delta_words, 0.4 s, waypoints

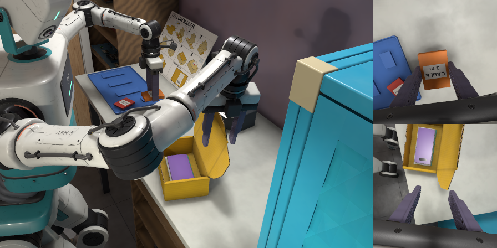R 95 522 701, -7 98 20, 98 3 20, 60. L -117 668 1187, 0 100 1, 37 1 -93, 56. Base. Camera 780, 1 56 83, 100 -2 0

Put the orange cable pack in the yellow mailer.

R right 0 L right 45 up 9 near 139 tipnear 1 cw 4 close 9 B500500500
